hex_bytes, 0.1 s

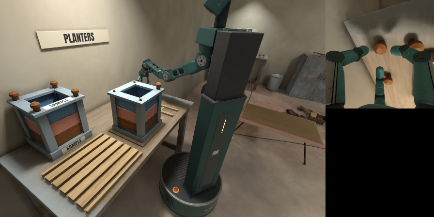R -171 563 1430, -17 98 4, 28 9 -96, 51, tips 0 -34 152, 29 17 152, -30 17 152. Base. Camera 1398, 3 50 87, 100 -6 0

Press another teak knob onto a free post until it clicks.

800800800800800800A72800800800800800800800800800800800800
